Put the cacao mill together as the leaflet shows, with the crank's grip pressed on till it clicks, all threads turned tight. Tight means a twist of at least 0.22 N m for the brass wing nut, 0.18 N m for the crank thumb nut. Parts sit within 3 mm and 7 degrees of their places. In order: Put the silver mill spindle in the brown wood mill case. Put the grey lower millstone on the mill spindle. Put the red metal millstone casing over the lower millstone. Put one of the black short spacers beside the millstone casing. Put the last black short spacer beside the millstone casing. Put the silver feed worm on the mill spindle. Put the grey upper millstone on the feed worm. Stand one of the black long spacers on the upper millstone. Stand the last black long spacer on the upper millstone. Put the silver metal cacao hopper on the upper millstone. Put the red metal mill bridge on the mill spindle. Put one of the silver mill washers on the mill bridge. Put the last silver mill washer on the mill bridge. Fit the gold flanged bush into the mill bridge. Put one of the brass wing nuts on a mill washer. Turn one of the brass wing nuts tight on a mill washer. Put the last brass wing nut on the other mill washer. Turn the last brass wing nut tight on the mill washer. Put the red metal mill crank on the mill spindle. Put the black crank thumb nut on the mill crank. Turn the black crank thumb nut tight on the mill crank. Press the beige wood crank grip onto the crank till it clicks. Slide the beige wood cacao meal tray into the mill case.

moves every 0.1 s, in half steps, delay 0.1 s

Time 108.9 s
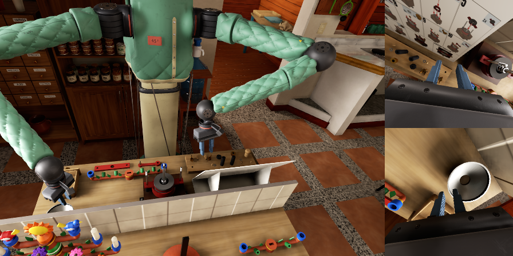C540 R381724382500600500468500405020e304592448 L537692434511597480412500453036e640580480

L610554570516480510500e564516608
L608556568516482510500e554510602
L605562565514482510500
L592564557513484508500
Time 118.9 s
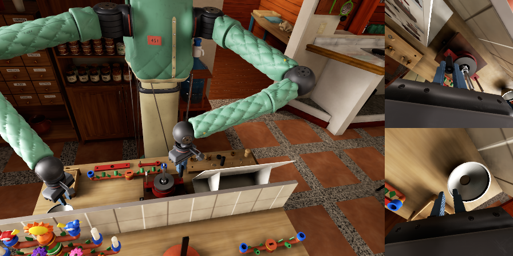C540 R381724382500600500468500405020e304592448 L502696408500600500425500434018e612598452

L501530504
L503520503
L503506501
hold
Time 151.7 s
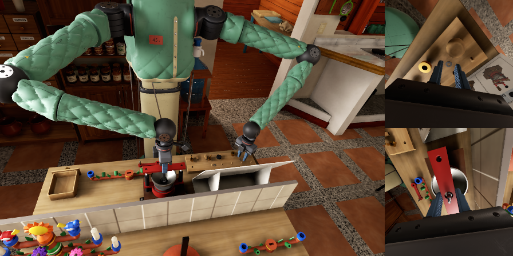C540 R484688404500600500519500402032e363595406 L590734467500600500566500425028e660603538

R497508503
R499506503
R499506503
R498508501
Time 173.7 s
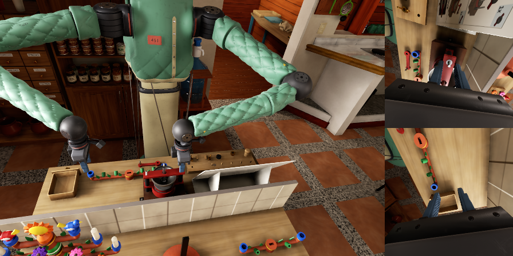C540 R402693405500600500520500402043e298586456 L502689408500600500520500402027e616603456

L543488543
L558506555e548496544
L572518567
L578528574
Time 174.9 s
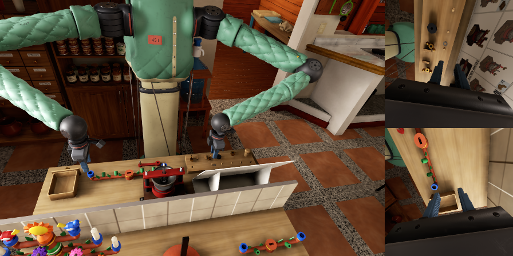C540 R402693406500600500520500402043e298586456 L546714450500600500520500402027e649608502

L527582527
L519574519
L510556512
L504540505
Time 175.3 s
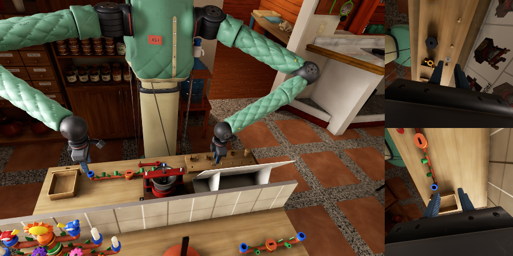C540 R402693405500600500520500402043e298586456 L550730454500600500520500402027e648614505

L501526502
L501518502
L501508502
hold
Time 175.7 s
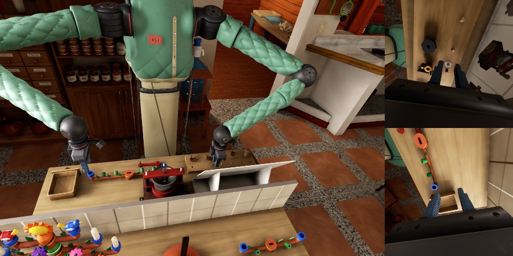C540 R402693406500600500520500402043e298586456 L551734454500600500520500402027e647616504

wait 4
L501500502
hold
L499498503
hold
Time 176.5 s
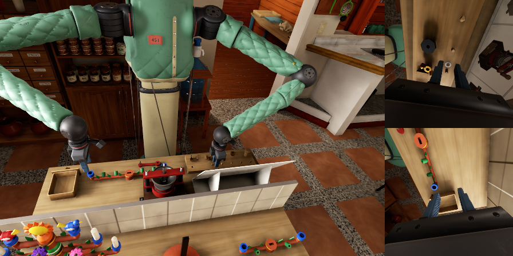C540 R402693406500600500520500402043e298586456 L550734454500600500520500402027e647616504

hold
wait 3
L501500502
L499504503
L499506503
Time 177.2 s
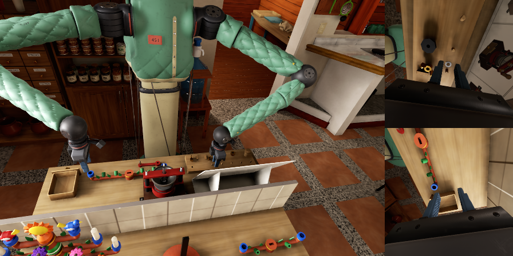C540 R402693406500600500520500402043e298586456 L550735454500600500520500402027e647617504

L499506503
L499506503
L499508503
L501508504
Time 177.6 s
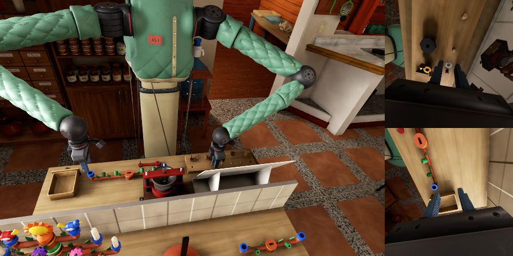C540 R402693406500600500520500402043e298586456 L550737454500600500520500402027e646618504

L501506504
L501504502
L501498502
hold
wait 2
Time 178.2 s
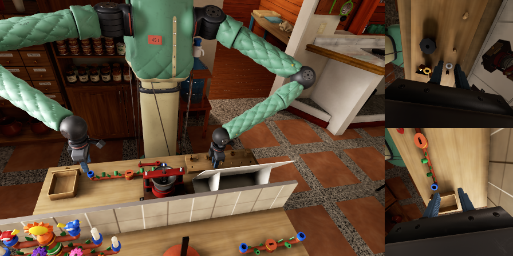C540 R402693406500600500520500402043e298586456 L550737454500600500520500402027e646618504

hold
hold
L501498502500500500484
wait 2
L503500501
L503500501500500500494
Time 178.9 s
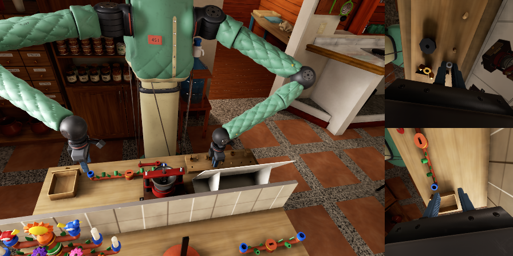C540 R402693406500600500520500402043e298586456 L550737454500600500520500402014e646618503

hold
hold
L501500502500500500504
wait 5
L501482502
L501460502
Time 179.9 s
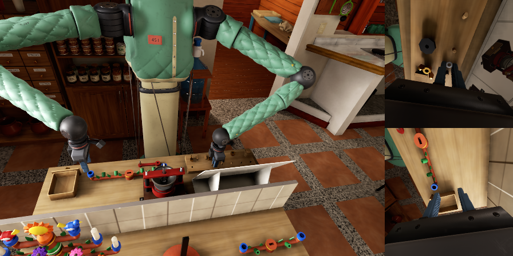C540 R402693406500600500520500402043e298586456 L550737454500600500520500402014e647618504

L493440498
L483426493
L462412479e492470463
L440402464
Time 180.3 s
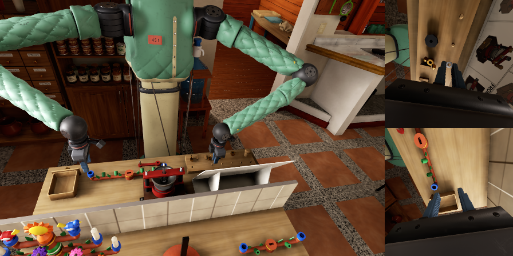C540 R402693406500600500520500402043e298586456 L547724452500600500520500402014e648612502

L422402452
L411408446
L401414441e439486396
L396420437e429484388
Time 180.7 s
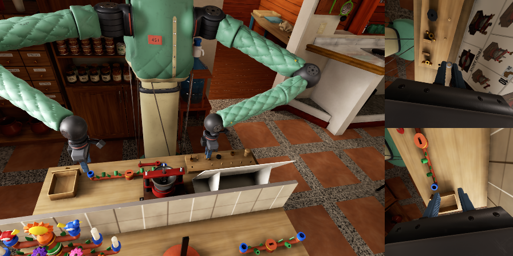C540 R402693405500600500520500402043e298586456 L530705442500600500520500402014e639608484

L391426434e420486387
L389430437e413492393
L388430433e408484395
L393434435
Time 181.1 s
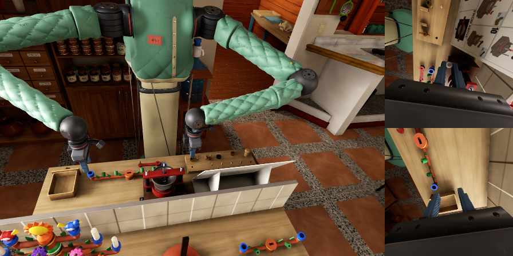C540 R402693405500600500520500402043e298586456 L508690428501600501520500402014e622605462

L393434434
L393438434
L393460435
L396484437e394500431
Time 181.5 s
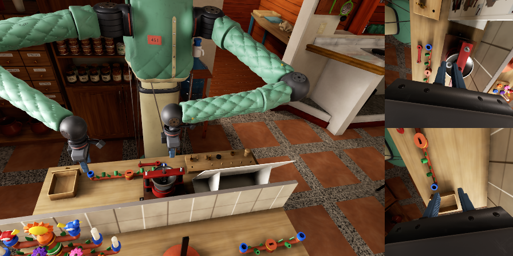C540 R402693405500600500520500402043e298586456 L485677413500600501520500402014e602602445

L412504448
L432514459
L451530472
L464540478
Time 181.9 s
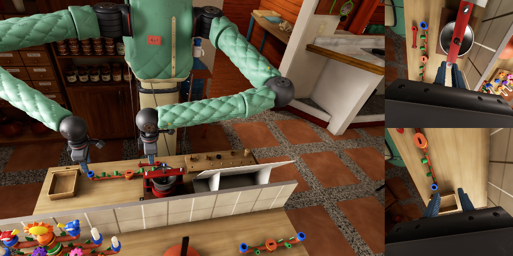C540 R402693405500600500520500402043e298586456 L467679403501600501520501402014e586604437

L479536488
L492526496
L499518503
L501514502
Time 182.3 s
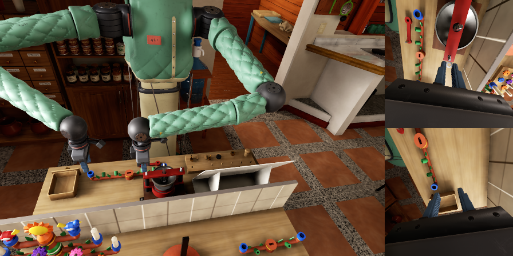C540 R402693405500600500520500402043e298586456 L463686400500600500520500402014e582608436

hold
hold
hold
hold
hold
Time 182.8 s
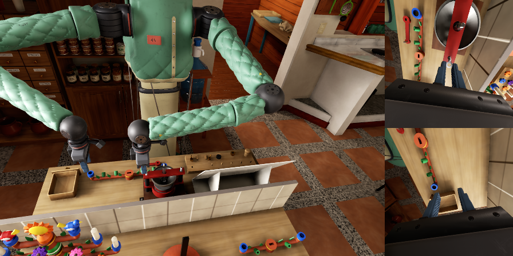C540 R402693406500600500520500402043e298586456 L463688400500600500520500402014e582609436

hold
L504496505
hold
hold
L501498502
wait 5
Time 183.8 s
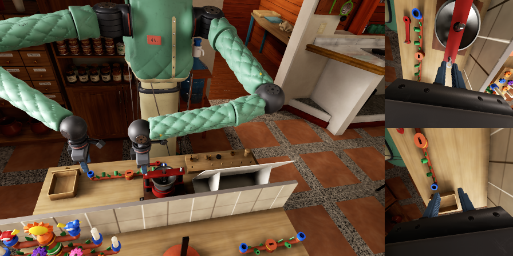C540 R402693405500600500520500402043e298586456 L463688400500600500520500402014e582609436

L503498503
L508500504
L509502503
L507504502
L503506501
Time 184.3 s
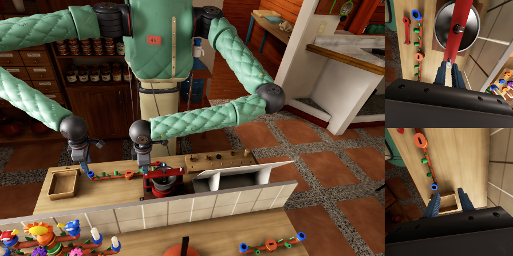C540 R402693406500600500520500402043e298586456 L464689400500600500520500402014e583610437

L501508502
L501508504
L501508504
L501508504
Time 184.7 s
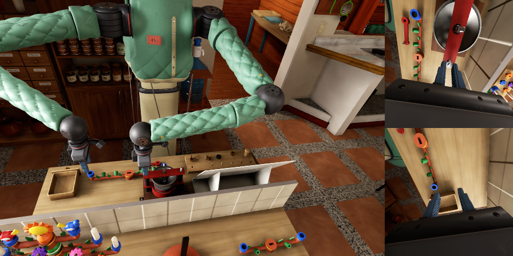C540 R402693405500600500520500402043e298586456 L464691400500600500520500402014e583611437

L501508504
L503508503
L503508501
L501508502e491504497
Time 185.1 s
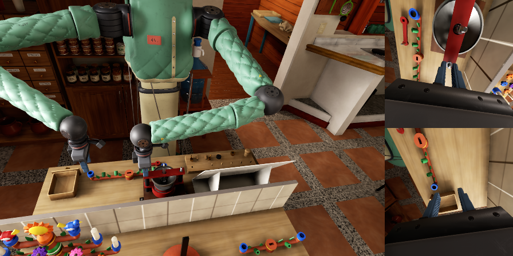C540 R402693406500600500520500402043e298586456 L464693400500600500520500402014e583612437

L501508504
L501504502
hold
hold
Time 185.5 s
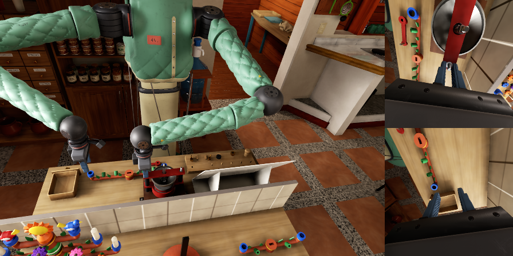C540 R402693406500600500520500402043e298586456 L464695400500600500520500402014e582612437

hold
L501498504500500500513
hold
hold
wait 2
